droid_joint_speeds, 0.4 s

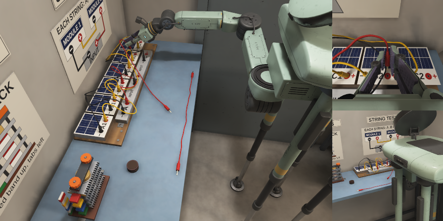R joints 90 105 -92 90 -79 33 6, 824 -391 101, 82 -4 -58, -5 -100 0, 11. Torso joints 574. Camera 499 699 806, 8 -67 -74, -99 -12 -1

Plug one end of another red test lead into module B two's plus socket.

[0.00, 0.00, 0.00, 0.01, -0.01, -0.01, 0.01, 0.93, 0.000]
